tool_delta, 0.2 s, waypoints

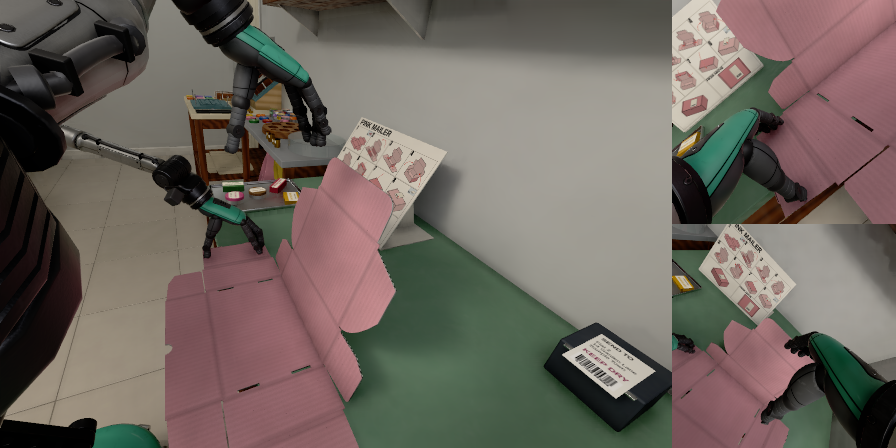R -75 114 430, 2 100 2, 80 -3 60, 96, tips 15 -13 123, 21 106 124, 4 107 125, -13 107 122, -28 104 102. L -205 441 617, 9 99 -12, -97 5 -24, 96, tips 15 14 122, 21 -106 124, 4 -106 125, -13 -107 122, -28 -104 102. Base. Camera 457, 5 49 87, 100 -9 0

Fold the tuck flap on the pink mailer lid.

R503589517500500500500t500499499i500500500m500499500r500499500l500500500 L497502515502500499494t503495502i500500500m498500500 B499499500
